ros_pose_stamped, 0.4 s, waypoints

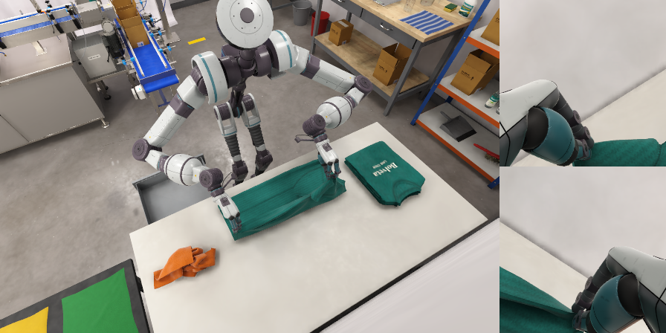R 676 -357 938, 43 -1 -90, 90 0 43, 0, tips 21 45 154, 30 61 155, 7 63 154. L 674 139 1003, 42 0 -91, -91 0 -42, 0, tips 20 -51 154, 31 -59 154, 5 -64 155. Base. Camera 1179 -477 2094, -54 23 -81, 44 89 -5
right_pose: {position: {x: 0.6763, y: -0.3575, z: 0.9382}, orientation: {x: 0.691, y: 0.689, z: 0.150, w: 0.158}}
right_gripper: {position: 0.0000}
right_thumb: {thumb_x: 0.0208, thumb_y: 0.0452, thumb_z: 0.1539}
right_index: {index_x: 0.0303, index_y: 0.0614, index_z: 0.1546}
right_middle: {middle_x: 0.0066, middle_y: 0.0632, middle_z: 0.1539}
left_pose: {position: {x: 0.6742, y: 0.1386, z: 1.0035}, orientation: {x: -0.691, y: 0.689, z: -0.154, w: 0.153}}
left_gripper: {position: 0.0000}
left_thumb: {thumb_x: 0.0197, thumb_y: -0.0506, thumb_z: 0.1543}
left_index: {index_x: 0.0305, index_y: -0.0592, index_z: 0.1538}
left_middle: {middle_x: 0.0054, middle_y: -0.0637, middle_z: 0.1546}
base: {forward: 0.0000, left: 0.0000, turn_left: 0.000}

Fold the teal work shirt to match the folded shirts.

right_pose: {position: {x: 0.6615, y: -0.3573, z: 0.9439}, orientation: {x: 0.686, y: 0.684, z: 0.172, w: 0.179}}
right_gripper: {position: 0.0001}
right_thumb: {thumb_x: 0.0257, thumb_y: 0.0845, thumb_z: 0.1362}
right_index: {index_x: 0.0279, index_y: 0.0366, index_z: 0.1426}
right_middle: {middle_x: 0.0067, middle_y: 0.0532, middle_z: 0.1486}
left_pose: {position: {x: 0.6534, y: 0.1365, z: 1.0291}, orientation: {x: -0.688, y: 0.682, z: -0.175, w: 0.179}}
left_thumb: {thumb_x: 0.0265, thumb_y: -0.0910, thumb_z: 0.1358}
left_index: {index_x: 0.0277, index_y: -0.0365, index_z: 0.1427}
left_middle: {middle_x: 0.0068, middle_y: -0.0512, middle_z: 0.1481}
base: {forward: 0.0000, left: -0.0001, turn_left: 0.000}
